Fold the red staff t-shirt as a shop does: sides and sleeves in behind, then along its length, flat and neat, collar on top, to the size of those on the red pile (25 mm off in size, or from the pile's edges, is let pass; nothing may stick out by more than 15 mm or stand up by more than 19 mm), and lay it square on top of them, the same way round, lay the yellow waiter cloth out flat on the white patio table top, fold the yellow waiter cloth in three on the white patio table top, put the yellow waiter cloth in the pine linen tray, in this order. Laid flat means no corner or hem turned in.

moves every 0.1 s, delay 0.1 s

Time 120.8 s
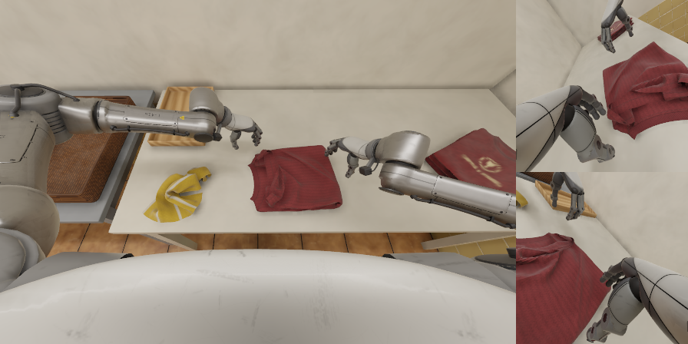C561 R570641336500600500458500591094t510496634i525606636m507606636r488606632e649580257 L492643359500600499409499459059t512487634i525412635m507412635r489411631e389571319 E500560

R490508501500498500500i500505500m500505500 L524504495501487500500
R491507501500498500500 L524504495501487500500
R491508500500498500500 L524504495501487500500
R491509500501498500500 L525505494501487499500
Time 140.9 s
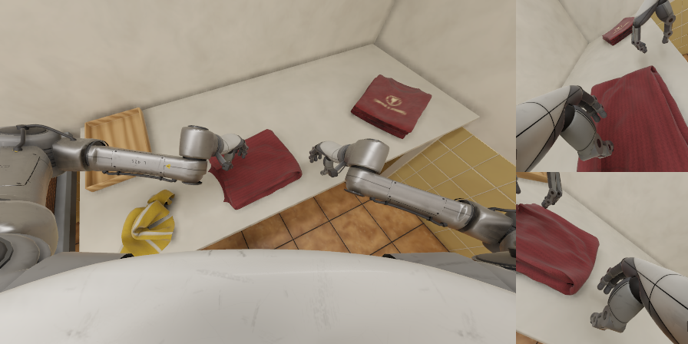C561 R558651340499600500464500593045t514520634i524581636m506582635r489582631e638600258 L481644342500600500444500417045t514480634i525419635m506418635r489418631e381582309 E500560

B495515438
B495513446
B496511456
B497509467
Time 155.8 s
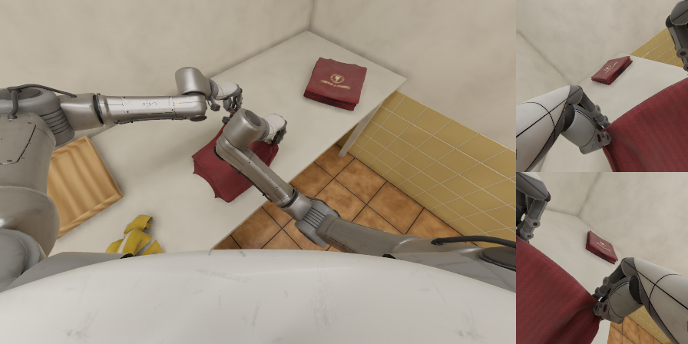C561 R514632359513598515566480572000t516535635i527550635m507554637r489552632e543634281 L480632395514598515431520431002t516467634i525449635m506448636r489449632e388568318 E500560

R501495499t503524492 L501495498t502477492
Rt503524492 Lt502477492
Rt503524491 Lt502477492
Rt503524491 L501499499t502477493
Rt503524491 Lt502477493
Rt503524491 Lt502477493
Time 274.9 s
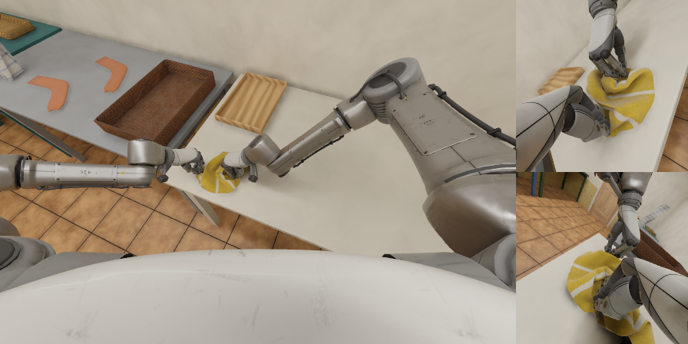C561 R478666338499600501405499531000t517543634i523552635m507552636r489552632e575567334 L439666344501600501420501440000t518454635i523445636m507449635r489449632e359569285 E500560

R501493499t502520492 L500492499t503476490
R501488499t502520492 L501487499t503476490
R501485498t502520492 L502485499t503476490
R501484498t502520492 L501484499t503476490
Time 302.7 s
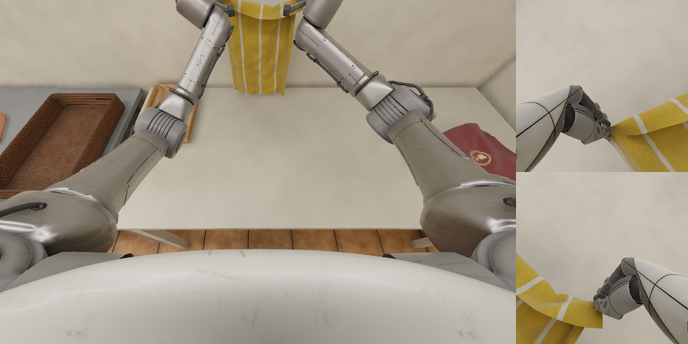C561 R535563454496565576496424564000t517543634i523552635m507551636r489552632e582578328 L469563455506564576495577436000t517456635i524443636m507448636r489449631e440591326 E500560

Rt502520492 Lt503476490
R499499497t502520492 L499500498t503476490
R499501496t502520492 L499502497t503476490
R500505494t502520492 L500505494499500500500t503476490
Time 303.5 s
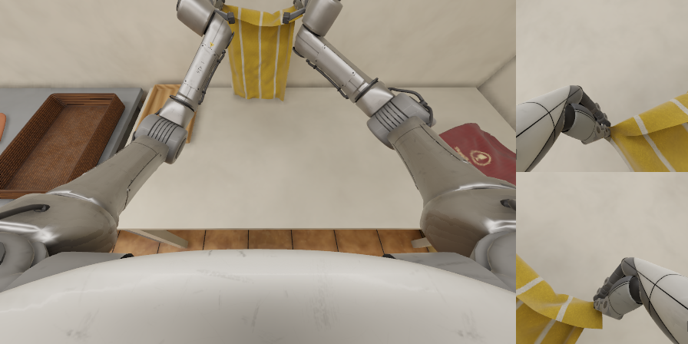C561 R535569450496566575496425566000t517543634i523552635m507551636r489552632e585584325 L469568450506566575495575434000t517456635i524443636m507448636r489449631e438597323 E500560

R499514480497500500500t502520492 L499514479497500500500t503476490
R499513479497500500500t502520492e511508493 L500513479497500500500t503476490
R500513479497500500500t502520492 L500513479497500500500t503476490
R500512479496500500500t502520492 L500512479497501501500t503476490
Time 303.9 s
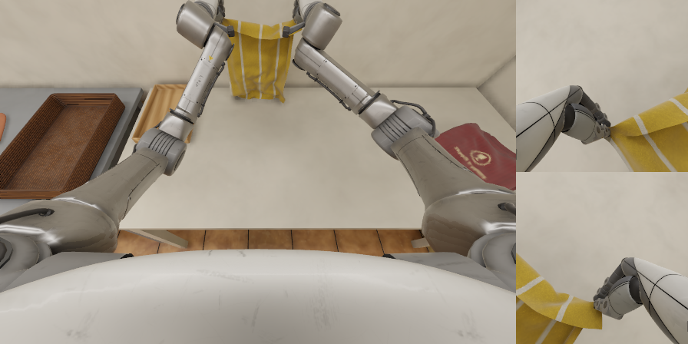C561 R535575441496569572496428569000t517543634i523552635m507551636r489552632e591588321 L469575442506569572495572431000t517456635i524443636m507448636r489449631e436604318 E500560

R499513479496500499500t502520492 L500512479497501501500t503476490
R499512479496500499500t502520492 L499513479496500500500t503476490
R500513479496500500500t502520492 L499513480496500500500t503476490
R500513479496500500500t502520492 L500513480496500500500t503476490
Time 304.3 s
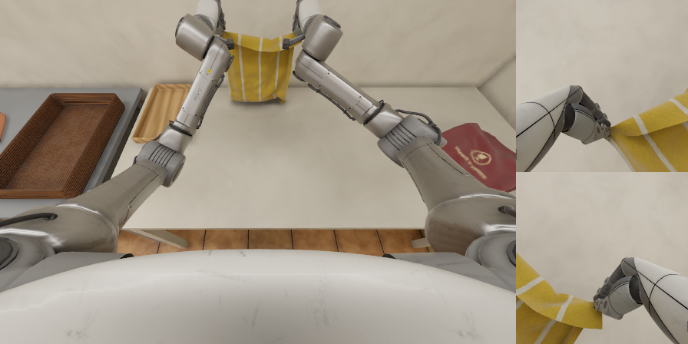C561 R535581432496573568496432573000t517543634i523552635m507551636r489552632e595592317 L469581433506573568494569427000t517456635i524443636m507448636r489449631e434611313 E500560

R500514480496500499500t502520492 L500513479496500500500t503476490e494509491
R499513480496500499500t502520492 L500513480496500501500t503476490
R499514480496500500500t502520492 L499514480496500501500t503476490
R499514481496500500500t502520492e507505493 L499514480496500500500t503476490
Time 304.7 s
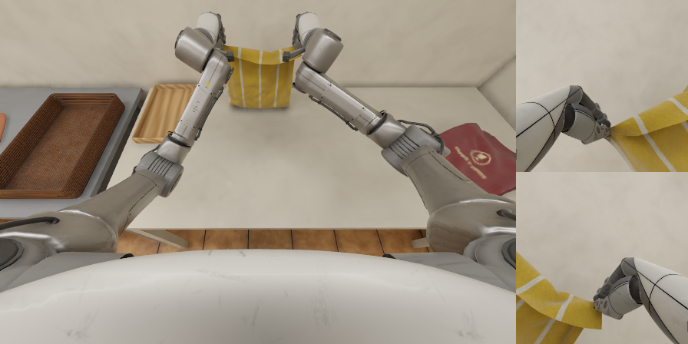C561 R534588424496577564495436576000t517543634i523552635m507551636r489552632e598597313 L469588424505576564494564424000t517456635i524443636m507447636r489449631e432616308 E500560

R500514480496500500500t502520492 L500514480496500500500t503476490
R500514480496500500500t502520492 L500515481495500500500t503476490
R500515481496500499500t502520492 L500515481496500500500t503476490
R499515481496499499500t502520492 L499515481496500501500t503476490
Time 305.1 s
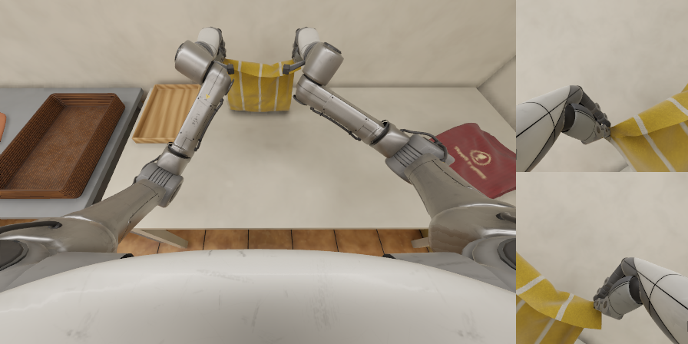C561 R534595415496580560496440580000t517543634i523552635m507551636r489552632e601600309 L469595416505580559494560420000t517456635i524443636m507447636r489449631e431621302 E500560

R499515481496500500500t502520492 L499515481496500501500t503476490
R499513484496500500500t502520492 L499513483496500500500t503476490
R500509488t502520492 L500509488497500500500t503476490
R500505493t502520492 L500504493t503476490
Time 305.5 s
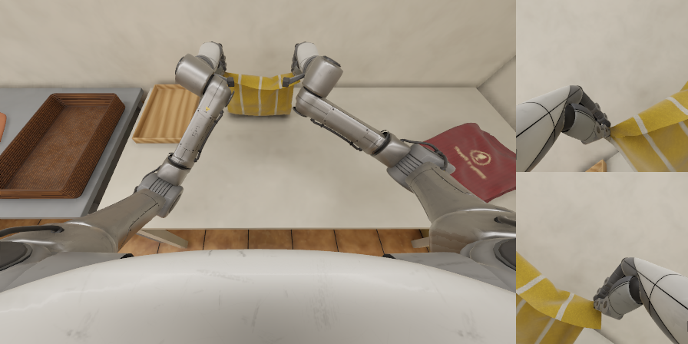C561 R534601408496583555495444583000t517543634i523552635m507551636r489552632e603603306 L469601409504583555493555417000t517456635i524443636m507447636r489449631e430625298 E500560

R500501497499500500500t502520492 L500502497t503476490
Rt502520492 Lt503476490
Rt502520492 Lt503476490
R499499499t502520492 Lt503476490
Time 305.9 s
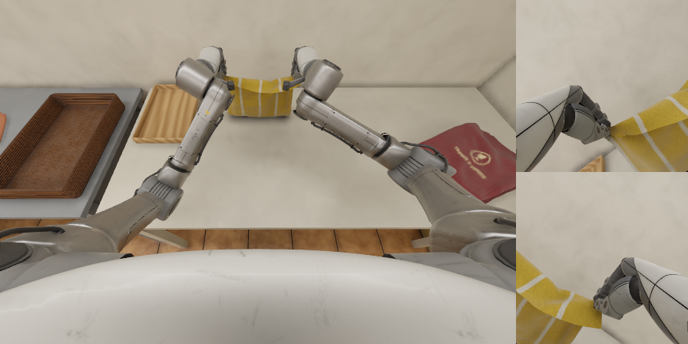C561 R534602407496584554495445584000t517543634i523552635m507551636r489552632e603603305 L469602408504584555493555417000t517456635i524443636m507447636r489449631e430625297 E500560

Rt502520492 Lt503476490
Rt502520492 Lt503476490
Rt502520492 Lt503476490
Rt502520492 Lt503476490
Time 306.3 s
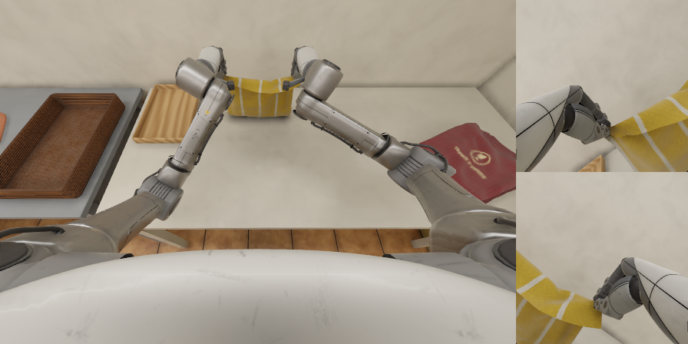C561 R534602407496584554495445584000t517543634i523552635m507551636r489552632e603603305 L469602408504584554493555417000t517456635i524443636m507447636r489449631e430625297 E500560

Rt502520492 Lt503476490
R500500497t502520492 L499500497t503476490
R500503495499500499500t502520492 L499503495499500500500t503476490
R500507491t502520492e502501498 L499508490498500500500t503476490
R499513485497500500500t502520492e504504494 L500513484497500500500t503476490
R499518480496500500500t502520492 L500517480496500500500t503476490e493507488
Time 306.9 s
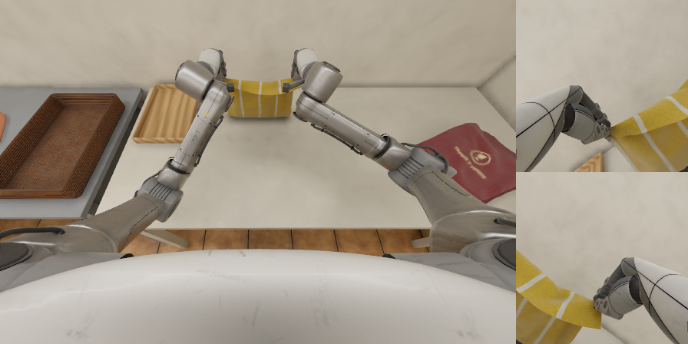C561 R534605405497585553494447584000t517543634i523552635m507551636r489552632e604604303 L468605405504585553493553415000t517456635i524443636m507447636r489449631e430627294 E500560

R499520478496500499500t502520492 L500519479495500500500t503476490e488506488
R499520478495500499500t502520492 L499519479495500500500t503477490
R500519479495500500500t502520492 L499520479495500501500t503477490
R500519479495501500500t502520492 L500519479495500501500t503477490
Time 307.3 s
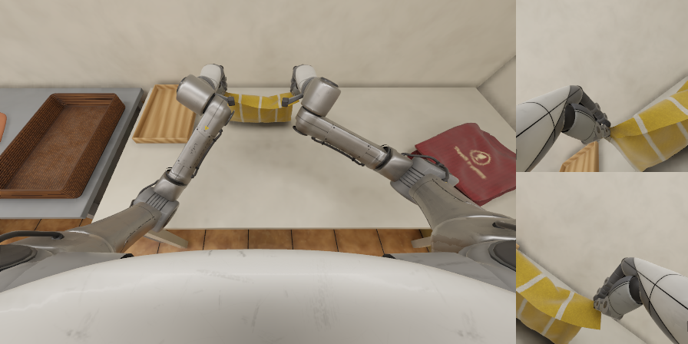C561 R534614395497588547494453588000t517543634i523552635m507551636r489552632e606609298 L468614396504588547493547412000t517456635i524443636m507447636r489449631e427631287 E500560

R500519479495501499500t502520492 L500519478495500500500t503477490
R500519478494500499500t502520492 L499519478495500500500t503477490
R499518478494500499500t502520492 L499518478495500500500t503477490
R499519478495500499500t502520492e504505491 L500518478494500501500t503477490
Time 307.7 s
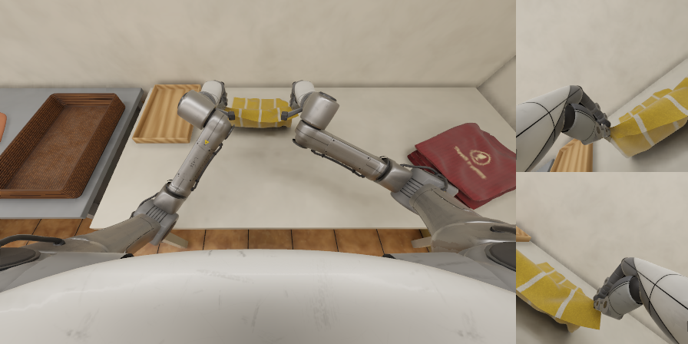C561 R534623386498592540495460591000t517543634i523552635m507551636r489552632e606613293 L468623387503591541493541409000t517456635i524443636m507447636r489449631e426635280 E500560

R499518478495500500500t502520492 L500519478494500501500t503477490
R500518478494500500500t502520492 L499519478494500500500t503477491
R500518478494500499500t502520492 L499519478494500500500t503477491
R500519478494500499500t502520492 L499518478494501501500t503477491
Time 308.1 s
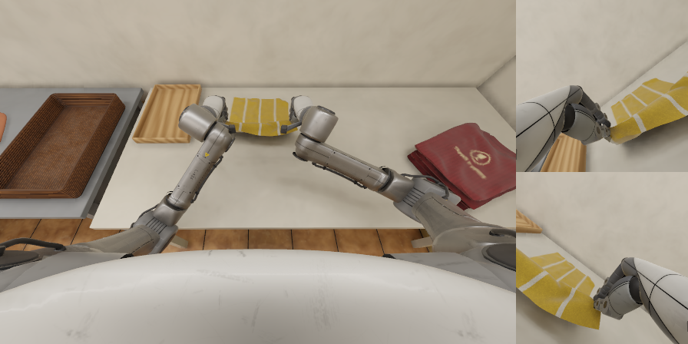C561 R534631377498594533495467594000t517543634i523552635m507551636r489552632e608616288 L468632377503595532493533406000t517456635i524443636m507447636r489449631e426638272 E500560

R500518478493500500500t502520492 L499518478493500501500t503477490e494503488
R500517478493500500500t502520492 L499517478493500500500t503477490e489501491
R500517478494500499500t502520492 L499517477493500500500t503477490e491502490
R499517477493500499500t502520492 L500517477493500501500t503477491e496503488
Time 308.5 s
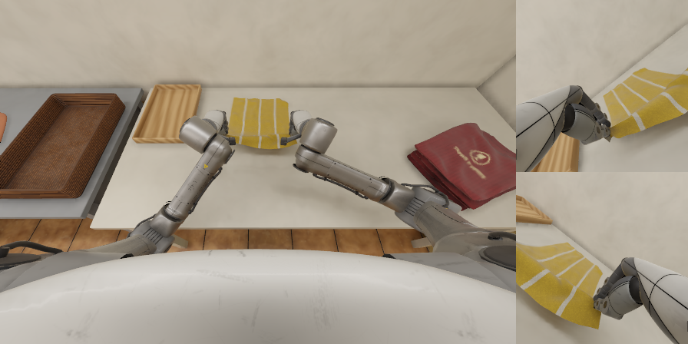C561 R534640367499597524494476597000t517543634i523552635m507551636r489552632e609619283 L468640367502597523492523403000t517456635i525443636m507447636r489449631e423640266 E500560

R499515476493500500500t502520492 L500516476494500501500t503477491
R500516475493500500500t502520492 L500515476494500500500t503477491
R500515475494500499500t502520492e503504491 L500515475493500500500t503477490
R500514476494500499500t502520492 L500513475493500500500t503477490
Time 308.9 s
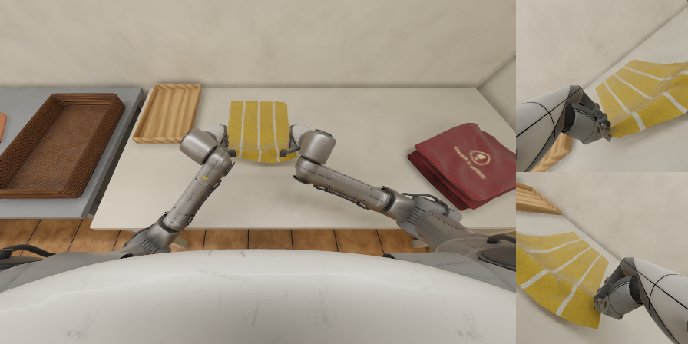C561 R534647356499599514494486599000t517543634i523552635m507551636r489552632e610621278 L468647357501599514493514401000t518455635i525443636m507447636r489449631e422642259 E500560

R499512475493500499500t502520492 L499512475493500501500t503477490
R499509475492500499500t502520492 L499509475492500501500t503477491
R499506477492500499500t502520492 L500506477492500501500t503477491
R499503482493500500500t502520492 L500503482492500501500t503477491
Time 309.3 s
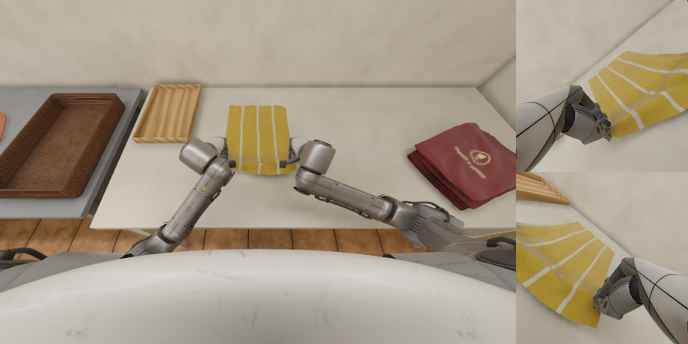C561 R534653346500600504494496600000t517543634i523552635m507551636r489552632e610623275 L468652346500600503493503400000t518455635i525443636m507447636r489449631e423643254 E500560

R500501488494500500500t502520492 L500501488494500500500t503477490
R500500493t502520492 L500500493497500500500t503477490
R500499496498500499500t502520492 Lt502477490
R499499498t502520492 L500499498499500500500t502477491
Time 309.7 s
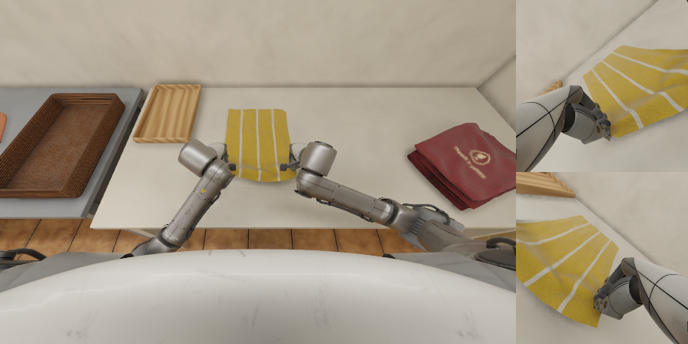C561 R534653341500600497494503600000t517543634i523552635m507551636r489552632e610623274 L468653341500600497492497400000t518455635i525442636m507447637r489449631e424643253 E500560

Rt502520492 Lt502477491
Rt502520492 Lt502477491
Rt502520492 Lt502477490
Rt502520492 Lt502477490
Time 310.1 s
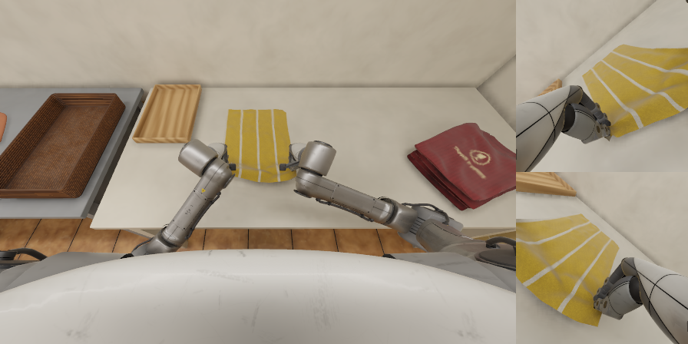C561 R534653341501600496494504600000t517543634i523552635m507551636r489552632e610623275 L468653341500600496492496400000t518455635i525442636m507447637r489449631e424643254 E500560

Rt502520492 L500500500t502477490
R500500500t502520492 Lt502477490
Rt502520492 Lt502477490
Rt502520492 Lt502477490
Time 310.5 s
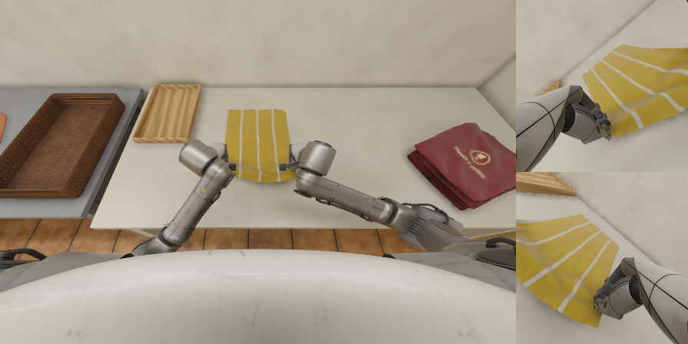C561 R534653341501600496494504600000t517543634i523552635m507551636r489552632e610623275 L468653341500600496492496400000t518455635i525442636m507447637r489449631e424643254 E500560

Rt502520492 Lt502477490
Rt502520492 Lt502477490
Rt502519492 Lt502477490
Rt502519492 Lt502477490
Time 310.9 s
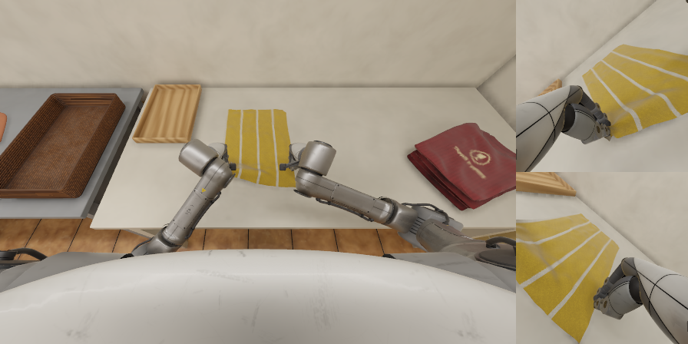C561 R534653341501600496494504600000t517544634i523553635m507549634r489552632e610623275 L468653341500600496492496400000t518455635i525442636m507447637r489449631e424643254 E500560

Rt501516494i499490496m499499499r500502500 Lt503477491
Rt501516494i500492496m499501499r500504500 Lt503477491
Rt501516494m500501498 Lt503477490
Rt501516493i498490495 Lt503477490
R500498500t502511495i498493496m500500499r500501500 Lt502477490
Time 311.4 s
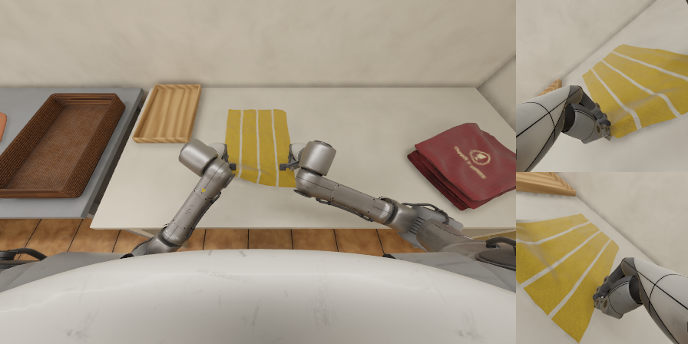C561 R534653341501600496494504600000t518546633i526554635m506551634r489555632e610623275 L468653341500600496492496400000t518455635i525442636m507447637r489449631e424643254 E500560

R500496503501500500500t500500498i499501499m500507501r500507500 Lt502477490
R500493508502500501500t497485501i501514502m500518502r500515501e502494508 L499500499t502477490
R500488516503500501500t496477502i501520501m500523502r500517500 L499500499501501500500t502477490
R501483524504500500500i500518501m500517501r500511499 Lt502477490
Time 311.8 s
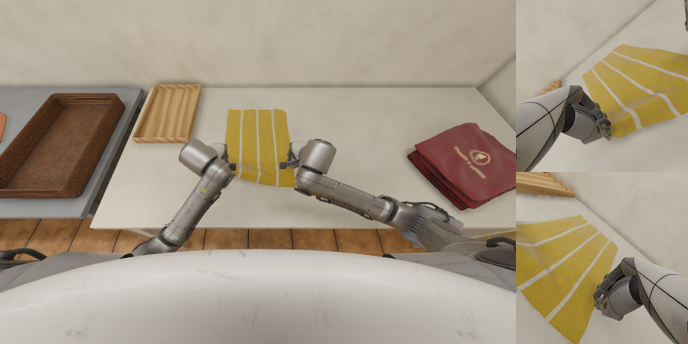C561 R534651344500600498494502600007t517540633i526563636m506563635r489566632e610621278 L468653341500600496492496400000t518455635i525442636m507447637r489449631e423643253 E500560

R501480530504500500500i499511499m500509500r500509499 Lt502477490
R501479533504500501500i499504499 L499500499t502477490
R501480535504500501500 L499500498501500500500t503477490
R501482536504500500500t500501500 Lt502477491
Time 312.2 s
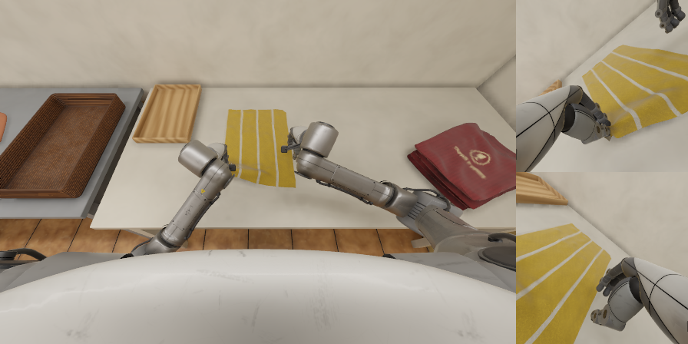C561 R535643358499600503494497600037t514524634i525577636m506577635r489577631e609617286 L468653341500600497492497400000t518455635i525442636m507447637r489449631e423643253 E500560

R501485538503500500500t500501500e495486523 L499499499501500500500t502477491
R500489539e494486523 Lt503477490
R500493540502500500500e491488522 L499500499t503477490
R500495540e489489521 L499500499501500499500t502477490
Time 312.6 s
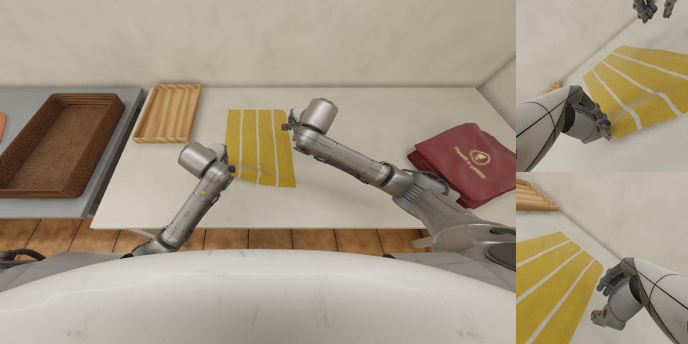C561 R535638375500600506494494600036t514525634i525577635m506577635r489577631e605611296 L467654341500600498492498400000t518455635i525442636m507447637r489449631e423643252 E500560

R499496540e487489521 Lt502477490
R499497540e486488521 L499499498501500500500t502477490
R499498540i500499500 L499500498t502477490
R499497540 Lt502477490
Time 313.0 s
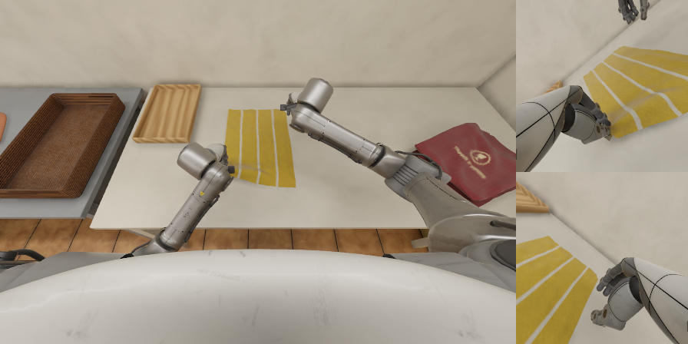C561 R535637394500600507494493600036t514525634i525577635m506577635r489577631e599606306 L467654341500600499492499400000t518455635i525442636m507447637r489449631e422643251 E500560

R499498540500500500500 L499500499t502477490
R498498539 Lt503477490
R498498535 L499499498501500500500t503477490
R498498528501500500500 L499499498t503477490
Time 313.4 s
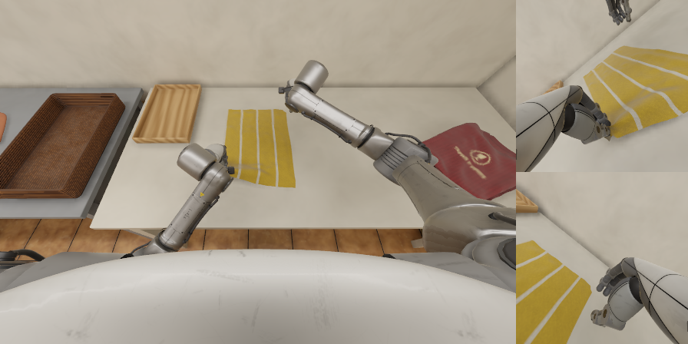C561 R535636411500600505494495600036t514525634i525576635m506577635r489577631e591600315 L467654341500600500492500400000t518455635i525442636m507447637r489449631e422643250 E500560

R499499519 Lt503477491
R499499510 Lt503477491
R500499503 Lt503477490
R500499500 Lt503477490
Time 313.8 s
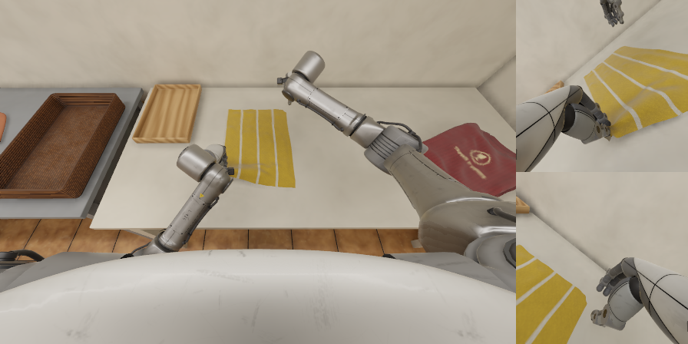C561 R534636419500600505494494600036t514525634i525576635m506577635r489577631e587597318 L467654340500600500492500400000t518455635i525442636m507447637r489449631e422643250 E500560

R500499499500500500500 Lt502477490
Lt502477490
Lt502477490
Lt502477490
R500502499 L500502499t502477490
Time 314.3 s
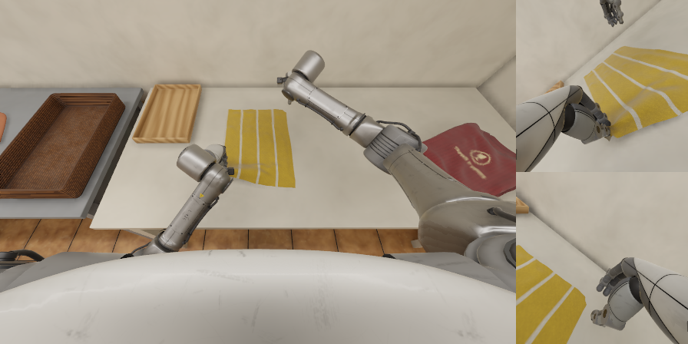C561 R534636419500600505494495600036t514525634i525576635m506577635r489577631e587597318 L467654340500600500492500400000t518455635i525442636m507447637r489449631e422643250 E500560

R500509499e500507501 L500509499t502477490e498508502
R500517499e500515501 L500517499t503477490e498517503
R500521499e499521501 L500521499t503477490e499521502
R500519499e499520501 L500520500t503477490e500520502
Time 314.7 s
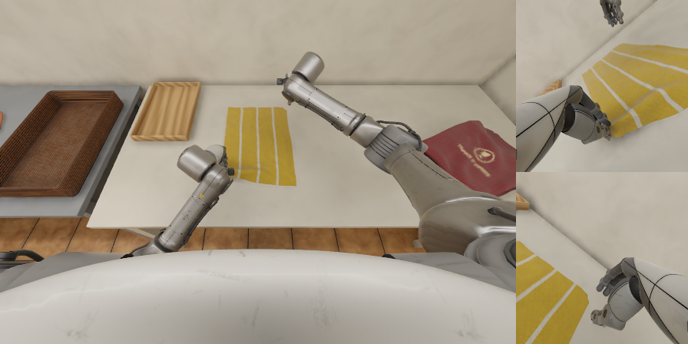C561 R534637419500600506494494600036t514525634i525576635m506577635r489577631e587597318 L467655340500600500492500400000t518455635i525442636m507447637r489449631e421643250 E500560

R500514498e499517501 L500515499t503477491e501519503
R500506498 L500506499t503477490e501511503
L500501499t503477490e500502502
Lt503477490
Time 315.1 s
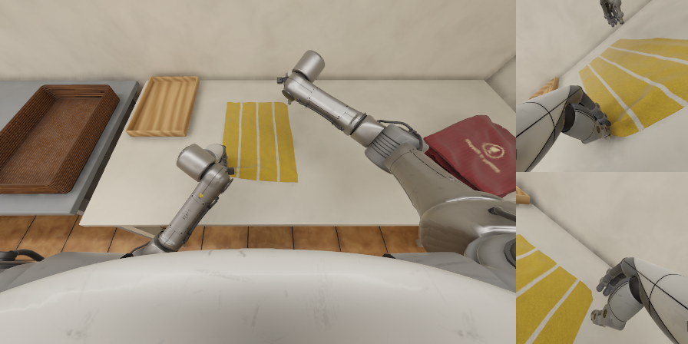C561 R534636419500600506494494600036t514525634i525576635m506577635r489577631e587597318 L467654341500600500492500400000t518455635i525442636m507447637r489449631e422643250 E500560

R500500499 Lt503477490
Lt503477490
Lt503477490
L500500499t503477490
L500501499t503477490
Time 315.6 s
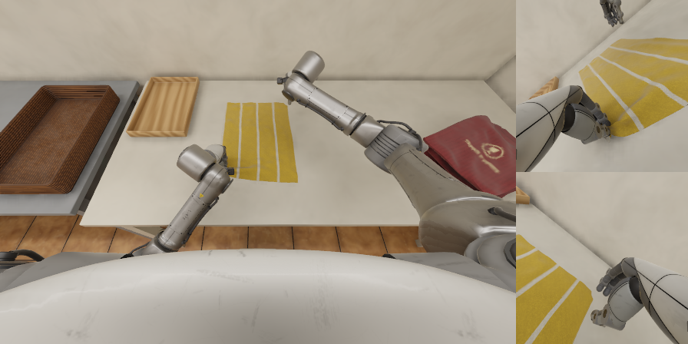C561 R535637419500600505494495600036t514525634i525576635m506577635r489577631e587597318 L467654341500600500492500400000t518455635i525442636m507447637r489449631e421643250 E500560

L500502499t503477490
L500502499t503477491
L500502499t503477491
Lt502477491
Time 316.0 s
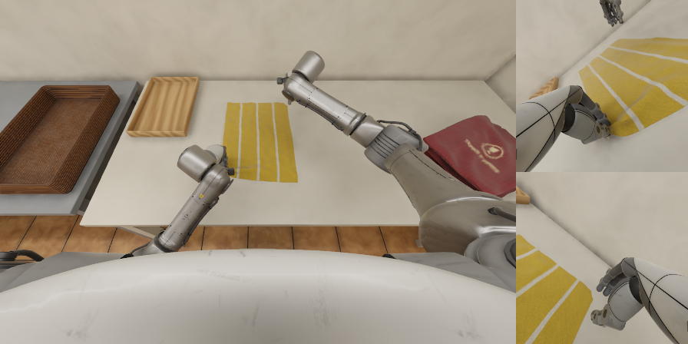C561 R534637419500600506494494600036t514525634i525576635m506577635r489577631e587597318 L467655341500600500492500400000t518455635i525442636m507447636r489449631e421643250 E500560

Lt502477490
Lt502477490
Lt502477490
Lt502477491
Lt502478491
L500501498t501486494i499508496m499502497r500495501
L499501497t499504498i500492500m500487500r500489500
L499502496t497518499i500484500m500476501r500479501
L500501496t496522500i499482499m500481500r500478501
L500500495t497518501i500483499m500482499r500486499
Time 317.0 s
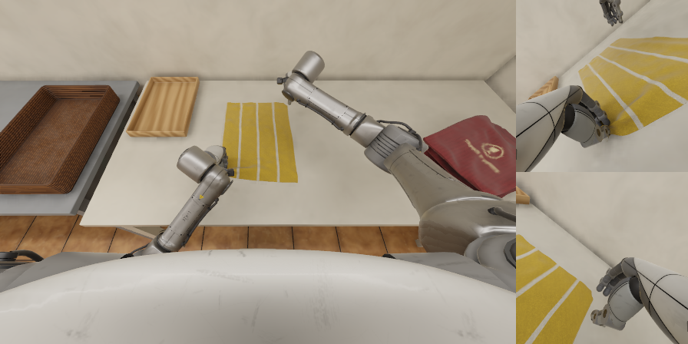C561 R534636419500600506494494600036t514525634i525576635m506577635r489577631e587597318 L467655340500600500492500400015t516464633i525433636m507433636r489433632e421643249 E500560

L499500495t499507501i500488499m500488499r500494499
L499500495i500497500m500491499
L499500495i500502500m500498500
L499500494i500504501m500504501
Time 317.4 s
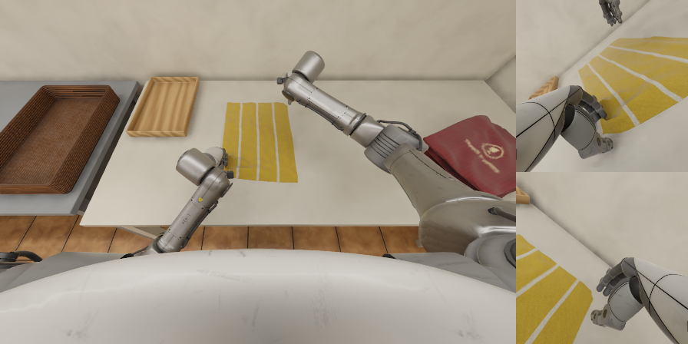C561 R534637419500600505494495600036t514525634i525576635m506577635r489577631e587597318 L466655338500600500492500400039t514474634i525420635m507418634r489423632e421643247 E500560

L499501495m500505501
L500501496
L500501496t500502500i500502500m500503500
Lt500502499
